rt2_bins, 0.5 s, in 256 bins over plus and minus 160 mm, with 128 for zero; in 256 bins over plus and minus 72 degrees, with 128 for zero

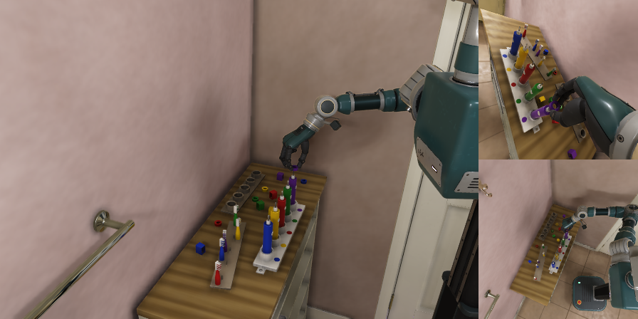R 330 -428 1051, 0 0 -100, 94 35 0, 17, tips 15 31 125, 24 63 125, 7 63 125, -10 43 56, -22 42 51. Base. Camera 489 792 1703, 2 -89 -46, -100 -3 1

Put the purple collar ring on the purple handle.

0 128 128 126 128 128 128 249 128 128 128 128 128 128 128 128 128 128 128 128 128 128 128 128 128 128
